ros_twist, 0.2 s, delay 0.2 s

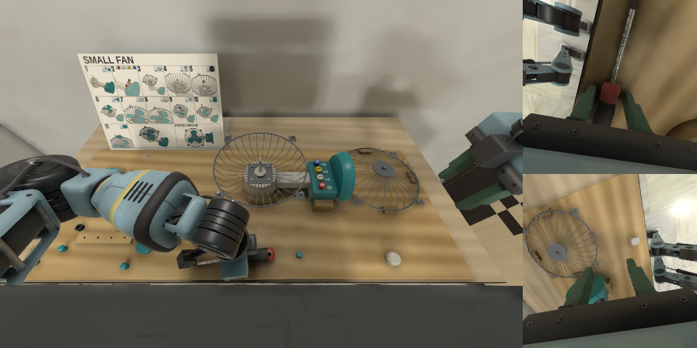R 374 -349 228, 1 1 -100, -100 7 -1, 52. L 299 49 29, 1 -5 -100, 99 12 0, 44. Base. Head 0 55. Camera 202 0 514, 58 0 -82, 0 -100 0

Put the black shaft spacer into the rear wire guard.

right_twist: {linear: {x: 0.000, y: 0.000, z: 0.000}, angular: {x: 0.00, y: 0.00, z: 0.00}}
right_gripper: {position: 0.052}
left_twist: {linear: {x: 0.025, y: 0.146, z: 0.103}, angular: {x: -0.01, y: 0.04, z: -0.22}}
left_gripper: {position: 0.034}
cmd_vel: {linear: {x: 0.000, y: 0.000}, angular: {z: 0.00}}
head: {pan: 0.00, tilt: 0.00}
